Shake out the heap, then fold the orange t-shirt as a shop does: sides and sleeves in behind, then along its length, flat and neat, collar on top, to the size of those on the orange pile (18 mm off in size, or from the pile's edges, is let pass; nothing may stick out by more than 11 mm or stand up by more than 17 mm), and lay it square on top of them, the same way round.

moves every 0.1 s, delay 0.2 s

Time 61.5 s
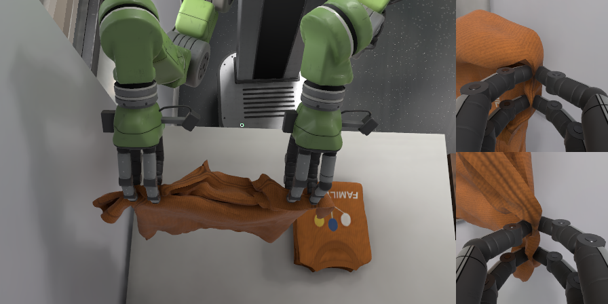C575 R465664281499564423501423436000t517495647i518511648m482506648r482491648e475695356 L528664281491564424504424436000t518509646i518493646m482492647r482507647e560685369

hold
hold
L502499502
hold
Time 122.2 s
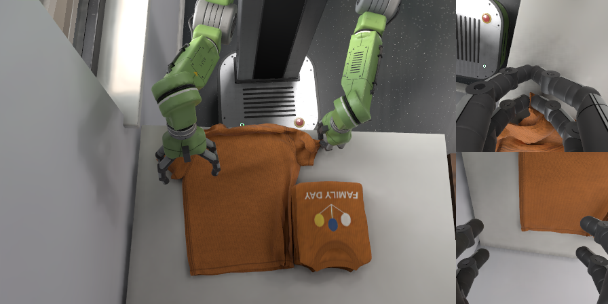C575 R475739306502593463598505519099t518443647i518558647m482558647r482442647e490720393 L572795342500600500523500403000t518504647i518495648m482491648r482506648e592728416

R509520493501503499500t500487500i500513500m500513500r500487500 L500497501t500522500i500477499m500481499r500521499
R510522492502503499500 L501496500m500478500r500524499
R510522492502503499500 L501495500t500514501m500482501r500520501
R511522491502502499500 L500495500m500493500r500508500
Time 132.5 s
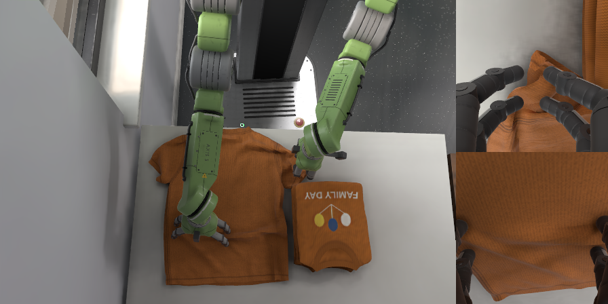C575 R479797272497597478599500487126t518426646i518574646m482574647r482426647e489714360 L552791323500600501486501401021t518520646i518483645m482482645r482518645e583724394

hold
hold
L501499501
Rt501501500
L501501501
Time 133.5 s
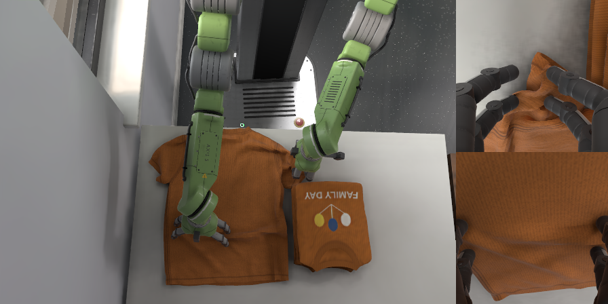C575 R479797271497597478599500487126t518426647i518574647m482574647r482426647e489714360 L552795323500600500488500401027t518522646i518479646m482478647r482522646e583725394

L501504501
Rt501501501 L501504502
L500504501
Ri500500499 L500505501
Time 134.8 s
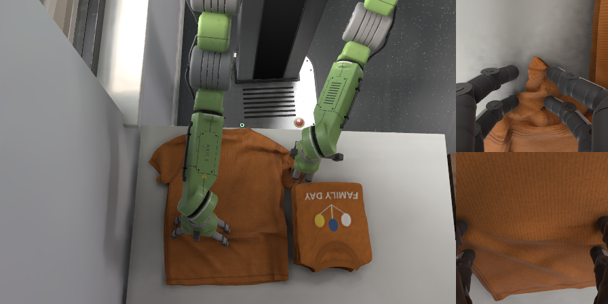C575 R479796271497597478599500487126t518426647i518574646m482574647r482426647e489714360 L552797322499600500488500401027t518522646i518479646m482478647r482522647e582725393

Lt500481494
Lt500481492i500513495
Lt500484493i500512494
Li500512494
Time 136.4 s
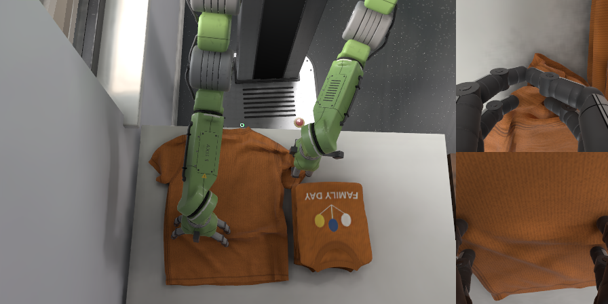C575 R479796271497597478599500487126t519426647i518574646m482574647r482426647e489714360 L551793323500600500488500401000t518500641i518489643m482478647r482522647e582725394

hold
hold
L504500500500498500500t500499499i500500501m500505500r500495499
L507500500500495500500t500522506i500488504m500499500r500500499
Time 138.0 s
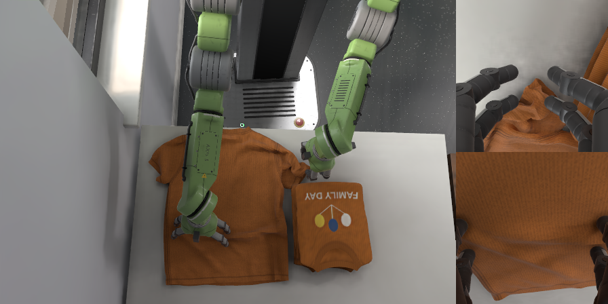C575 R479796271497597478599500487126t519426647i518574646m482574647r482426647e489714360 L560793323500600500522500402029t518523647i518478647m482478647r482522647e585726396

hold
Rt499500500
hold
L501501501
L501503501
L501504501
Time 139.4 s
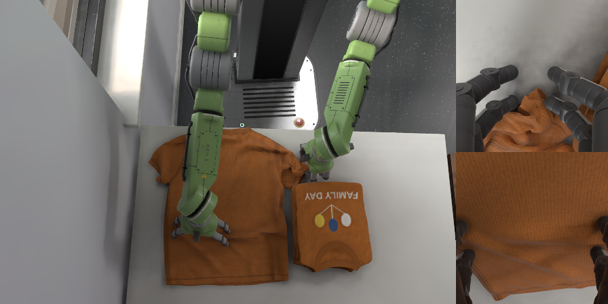C575 R479796271497597478599500487126t518426647i518574646m482574647r482426647e489714360 L560797323500600500523500403029t518523647i518478647m482478647r482522647e585726395

Lr500501500
L501499501
Rt499501501
hold
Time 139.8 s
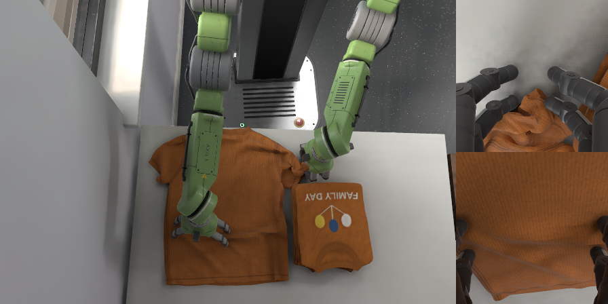C575 R479797271497597478599500487126t519426646i518574646m482574647r482426647e489714359 L560797323500600500523500403029t518523647i518478647m482478647r482522647e585726395

hold
L500499501
Lt500497500i500503500m500504500r500497500
Lt500495500i500505500m500505500r500495500
Lm500505500
Lt500495500i500505500m500505500r500495500
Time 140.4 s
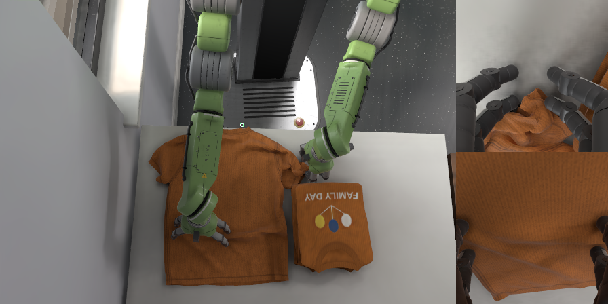C575 R479796271497597478599500487126t518427647i518574646m482574647r482426647e489714360 L560797323500600500523500403027t518522646i518479647m482479647r482522647e585726395

Lt500495500i500505500m500505500r500495500
Lt500495500i500505500m500505500r500495500
Lt500495500i500505500m500505500r500495500
Rt500499500 Lt500495500i500505500m500505500r500495500
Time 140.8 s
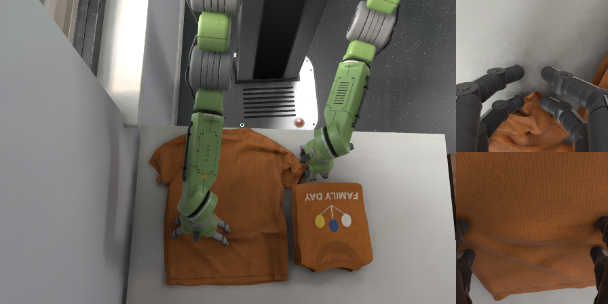C575 R479796271497597478599500487126t518427647i518574646m482574647r482426647e489714360 L560797323500600500523500403014t518515646i518485647m482485647r482516647e585726395

Lt500495500i500505500m500505500r500495500
Lt500495500i500505500m500506500r500495500
Lt500495500i500505500m500506500r500494500
Rt500500499 Lt500495500i500505500m500506500r500494500
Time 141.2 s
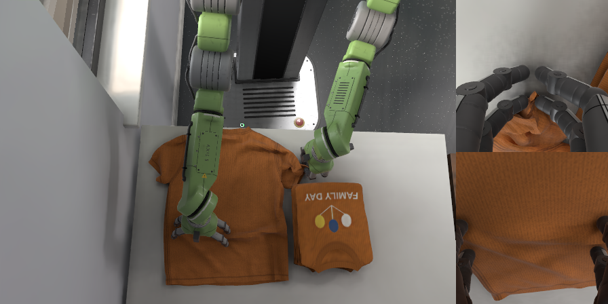C575 R479796271497597478599500487126t518426647i518574646m482574647r482426647e489714360 L560797323500600500523500403003t518509646i518490647m482490647r482511647e585726395

Lt500495500i500506500m500507499r500493499
Rt500499499 Lt500494500i500506500m500508499r500492499
Lt500498499i500504498m500506497r500494497
Lt500490495i500515493m500517492r500483493
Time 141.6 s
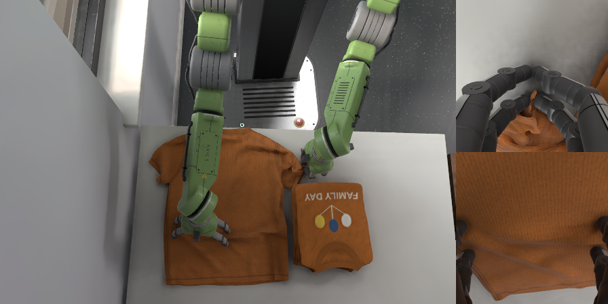C575 R479797271497597478599500487126t518426646i518574646m482574647r482426647e489714360 L560797323500600500523500403000t518505648i518493649m482492649r482509649e585726395

Lt500482490i500527485m500529484r500471485
Lt500474484i500536476m500539475r500461475
Rt501501500 Li500536475m500539474r500461474
Rt501501501
Li500536476m500539474r500461475
Rt500501501
L501497502500501500500
L500493503500502500500
L500489505500503500500
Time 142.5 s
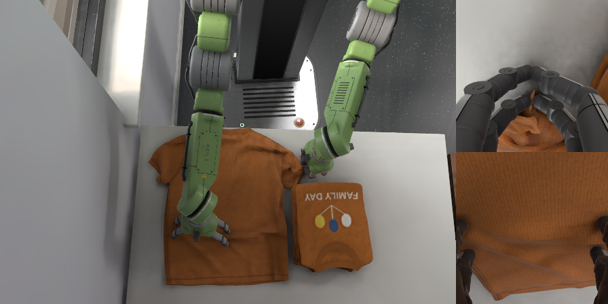C575 R479796271497597478599500487126t519426647i518574646m482574647r482426647e489714360 L560797323500600500523500403000t518504647i518494648m482492648r482509648e585726395

L500486507500503500500
L501485508500504500500
Rt499501500 L500484508500504500500
Rt499500500 L500486509500504500500
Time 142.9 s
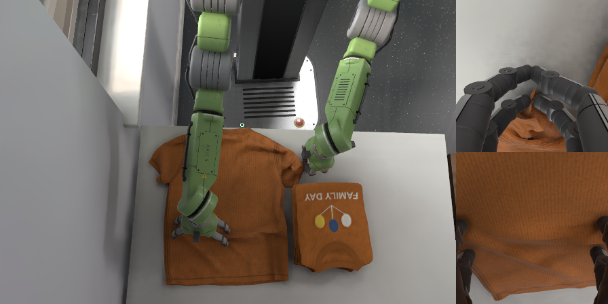C575 R479796271497597478599500487126t519426647i518574646m482574647r482426647e489714360 L560793324500600500520500402000t518504647i518494648m482492648r482509648e586726397

L499486510500504500500
L500486511500504500500
L500487512500504500500
L499487512500505500500
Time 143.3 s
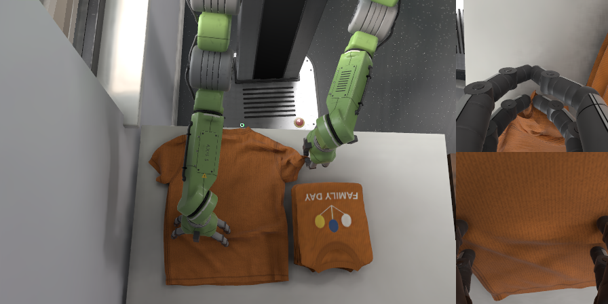C575 R479797271497597478599500487126t518426647i518574646m482574647r482426647e489714360 L559787328500600500514500401000t518504647i518494648m482492648r482509648e586726400

L498488512500505500500
L499490511501504500500
L499493509
Rt501500500 L500496506500501500500
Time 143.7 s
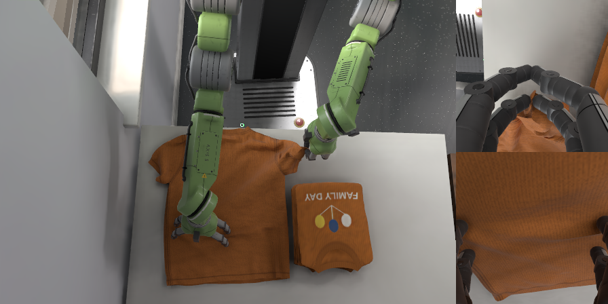C575 R479796271497597478599500487126t518426647i518574646m482574647r482426647e489714359 L559782333500600499507499400000t518504647i518494648m482492648r482509648e588725405

Rt501499499 L501498502500501500500
hold
hold
L500500501
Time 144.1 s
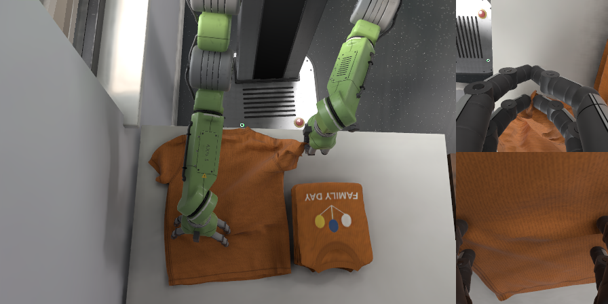C575 R479796271497597478599500487126t519426647i518574646m482574647r482426647e489714359 L558780334500600500505500400000t518504647i518494648m482492648r482509648e588725406

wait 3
Rt499501501
hold
hold
Rt500501501
hold
Rt500501500
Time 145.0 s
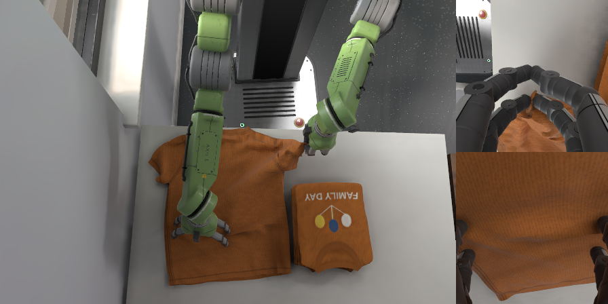C575 R479796271497597478599500487126t518426647i518574646m482574647r482426647e489714360 L558780334500600500505500400000t518504647i518494648m482492648r482509648e588725406

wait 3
Rt500499500 L498507498
L496514495500502500500
L494517493
L494516493500502500500
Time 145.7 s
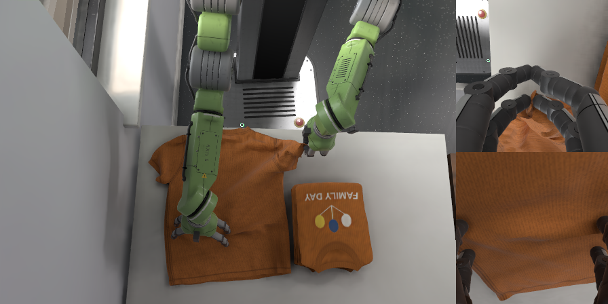C575 R479796271497597478599500487126t518426647i518574646m482574647r482426647e489714359 L558782334500600500505500400000t518504647i518494648m482492648r482509648e588725405

L497510496
hold
hold
hold
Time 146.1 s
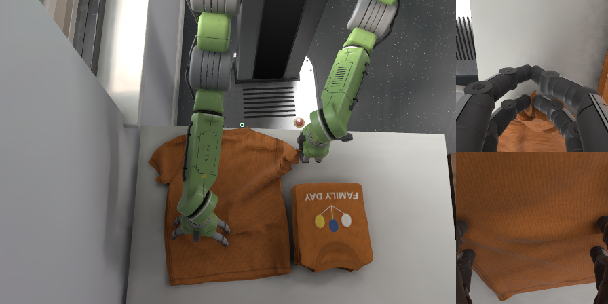C575 R479797271497597478599500487126t518426647i518574646m482574647r482426647e489714360 L556788331500600501503501400000t518504647i518494648m482492648r482509648e586726402

L500500501
Rt500500499
R500501501
R500501500t500499499
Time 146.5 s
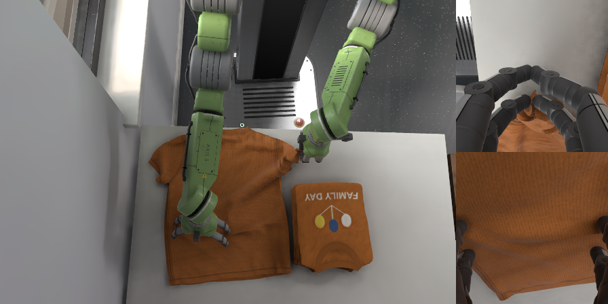C575 R479796271497597478599500487126t518426647i518574646m482574647r482426647e489714360 L556788331500600500503500400000t518504647i518494648m482492648r482509648e586726402

R500501500
R499501501
R498500501500501500500t500500501i500499501
R495500500t500501501
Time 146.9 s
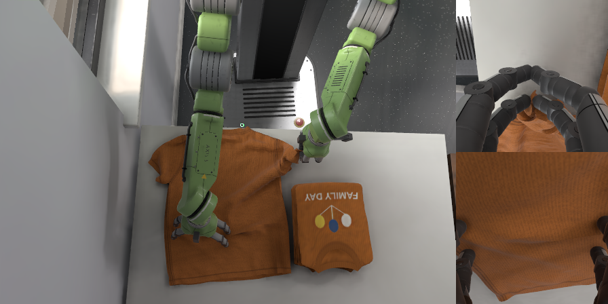C575 R479797271497597478599500487126t518425646i518575646m482574647r482426647e489714359 L556788331500600500503500400000t518504647i518494648m482492648r482509648e586726402

R493501500500502500500
R493501500i500498501
R493501501500502500500
R492501501500502500500i500497501
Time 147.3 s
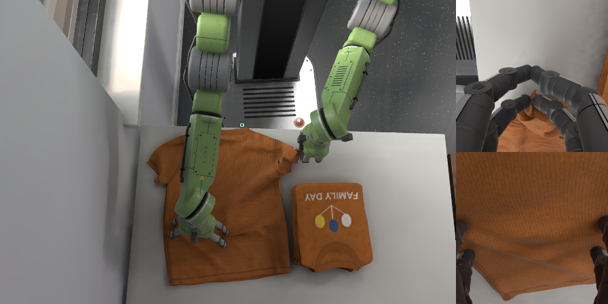C575 R477797271497597478599500485126t518426647i518575646m482574647r482426647e488713358 L556788331500600500503500400000t518504647i518494648m482492648r482509648e586726402

R492501500499502500500t501500500
R493500500
R495500501500501500500i500497501
hold
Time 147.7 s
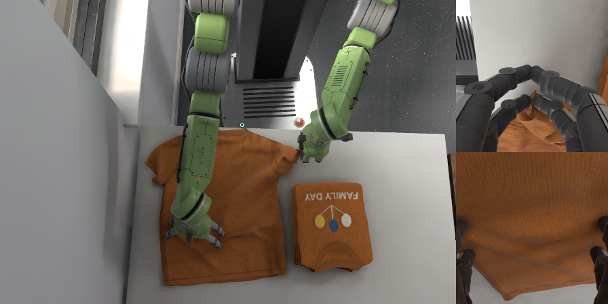C575 R474797270496597478598500483126t519426647i518575646m482574647r482426647e487712357 L556788331500600500503500400000t518504647i518494648m482492648r482509648e586726402

Ri500497501
hold
hold
R500493502t499500500
R500486502
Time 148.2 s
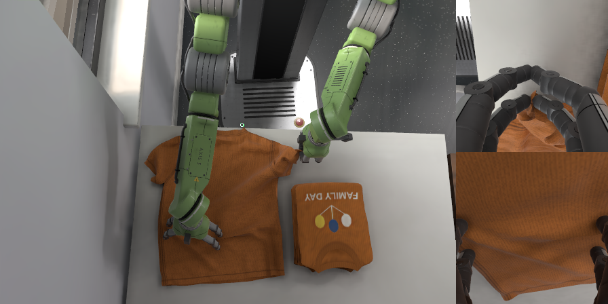C575 R474797270496598478598500482126t519426647i518574647m482574647r482426647e486712357 L556788331500600500503500400000t518504647i518494648m482492648r482509648e586726402

R500477502i500499500
R501471503i500501500
R503469504499497500500i500502499
R506471505498494500500
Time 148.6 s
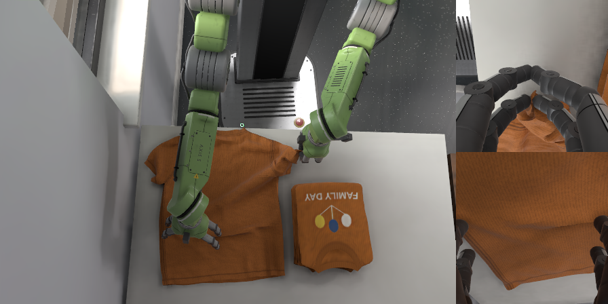C575 R473790270496597478598500482126t518426647i518572647m482574647r482426647e487713359 L556788331500600500503500400000t518504647i518494648m482492648r482509648e586726402

R510473507498492500500
R513473507498492500500
R517475508498491500500
R520476510498491500500
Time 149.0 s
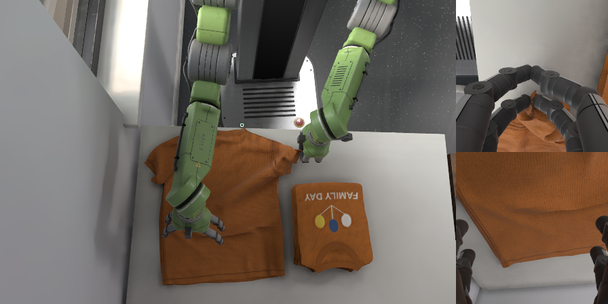C575 R476779273498597475600500490126t518426647i518574646m482574647r482426647e488716364 L556788331500600500503500400000t518504647i518494648m482492648r482509648e586726402

R524477512498492500500
R527478512498492500500
R530480513498492500500
R532482514498492500500
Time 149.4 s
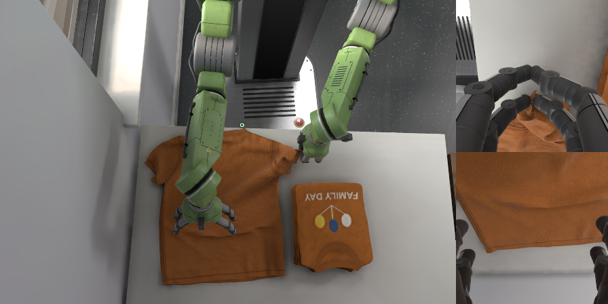C575 R485769276501596472600500502126t518426647i518574646m482574647r482426647e490718370 L556788331500600500503500400000t518504647i518494648m482492648r482509648e586726402

R528486513498493500500
R521490510499495499500
R512495505
R504499502500499500500
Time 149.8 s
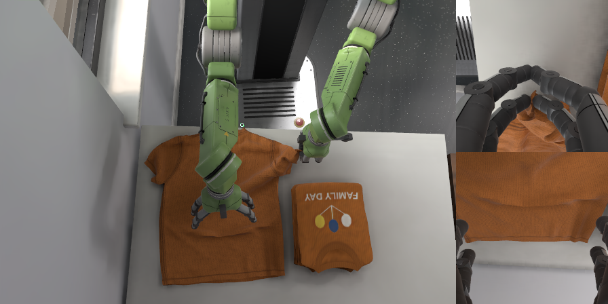C575 R496762282504595469599500513126t518426647i518574646m482574647r482426647e494720376 L556788331500600500503500400000t518504647i518494648m482492648r482509648e586726402

hold
R500499501
hold
hold
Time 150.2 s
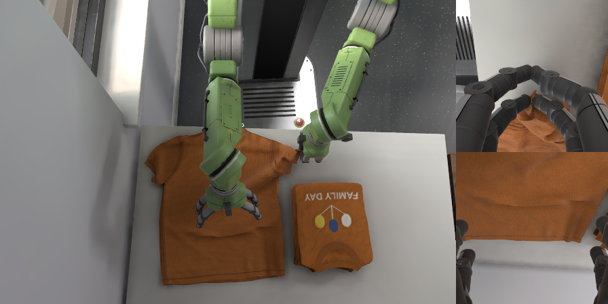C575 R498762282504595469599500514126t518426647i518574646m482574647r482426647e495720377 L556788331500600500503500400000t518504647i518494648m482492648r482509648e586726402

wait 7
R501499501 L501499502
R502499502 L502499503 B501499499
R504499503 L503500504 B503499498
R506500505500499500500 L504500505 B504498497
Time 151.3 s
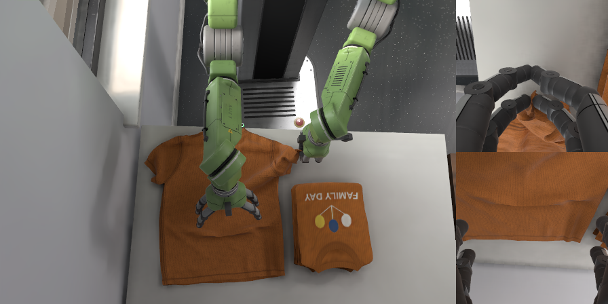C575 R498762282505595469599500514126t518426647i518574646m482574647r482426647e495720377 L556788331500600500503500400000t518504647i518494648m482492648r482509648e586726402

R507500505 L505500506500499500500 B506497496
R508500506500499500500 L507499507 B507496495
R509499507 L508499509500499500500 B508496494
R510500507500499500500 L509500510500499500500 B508496494
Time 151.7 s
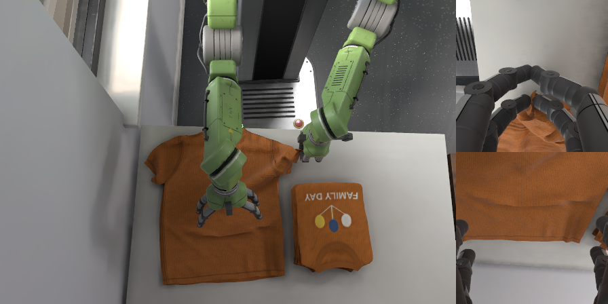C575 R499762283504595469599500514126t518426647i518574646m482574647r482426647e494721377 L556788331500600500502500400000t518504647i518494648m482492648r482509648e586726402

R512499508500498500500 L510500512500498500500 B509495493
R514499510 L511500513 B510495492
R514499511500498500500 L511499514500499500500 B512494491
R515500511500498499500 L512499514500498500500 B513494491
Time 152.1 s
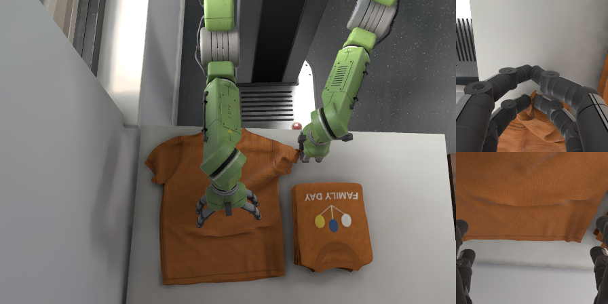C575 R498762282504595469599500514126t518426647i518574646m482574647r482426647e493722377 L556788331500600500503500400000t518504647i518494648m482492648r482509648e586727402

R516500511500498499500 L513500514500498500500 B513493491
R517500511500498500500 L513500515500498500500 B513493490
R518499513500498500500 L514500517500498500500 B514493489
R518499513500498500500 L515500518500498500500 B515493489
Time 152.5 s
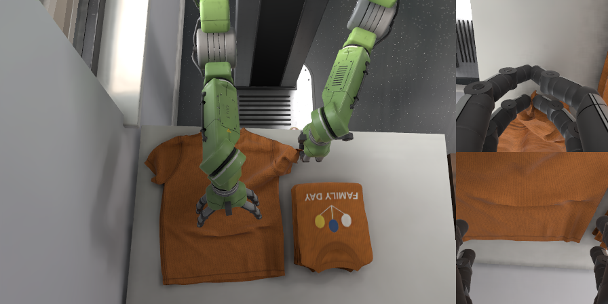C575 R499762283505595469599499514126t518426647i518574646m482574647r482426647e490723376 L556788331500600500503500400000t518504647i518494648m482492648r482509648e586727402

R519499513500497500500 L516500518500498500500 B516492489
R519500513 L515500518500498500500 B516492489
R518500513500498500500 L515500518500498499500 B516492488
R519500513500498500500 L515500518500498499500 B516492488
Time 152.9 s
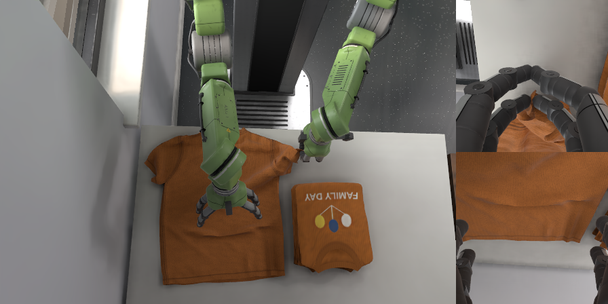C575 R499762283505595469599500514126t518426647i518574646m482574647r482426647e488724376 L556788331499600500502500400000t518504647i518494648m482492648r482509648e586727403

R519499514500497500500 L515499519500497500500 B516492488
R519499514500497499500 L515500518 B516492488
R519499513500498499500 L515500518500498500500 B515492488
R519499513500498500500 L515500517500498499500 B515492489
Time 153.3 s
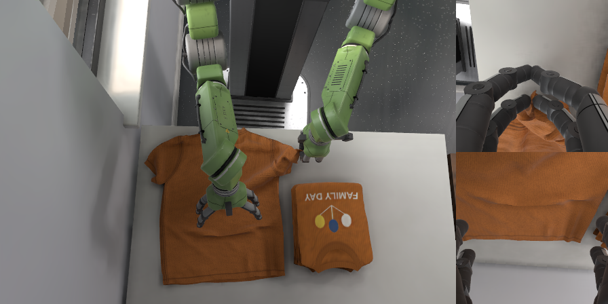C575 R498762282504595469599500514126t518426647i518574646m482574647r482426647e484725375 L556788331500600500502500400000t518504647i518494648m482492648r482509648e585726403

R518500513500498500500 L514500517500498499500 B515493489
R517500513500498500500 L514500516500498500500 B515493490
R516500511500498500500 L513499516500498500500 B514493490
R516499511500498500500 L513499515500498500500 B513493490
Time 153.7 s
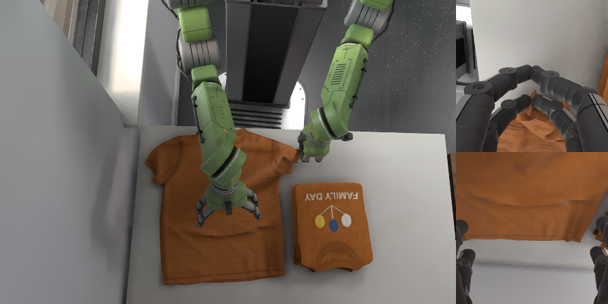C575 R498762283504595469599500514126t518426647i518574646m482574647r482426647e480726374 L556788331500600500502500400000t518504647i518494648m482492648r482509648e583724403

R515499511500498499500 L512500515500498500500 B512494490
R513499511500498499500 L511500514 B511494492
R513499510500498500500 L510500513500498500500 B510495493
R512499508 L510499511 B510495493
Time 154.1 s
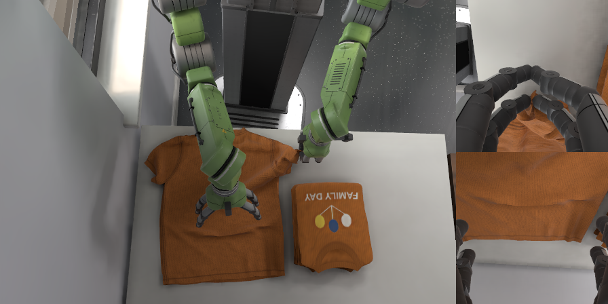C575 R498762282504595469599500514126t518426647i518574646m482574647r482426647e477726373 L556788331499600500502500400000t518504647i518494648m482492648r482509648e581721404

R511500507500499500500 L509499510 B509496493
R509500506 L507500508500499500500 B508496494
R507500506500498500500 L506500507 B506497495
R506499505 L505500507 B505497496
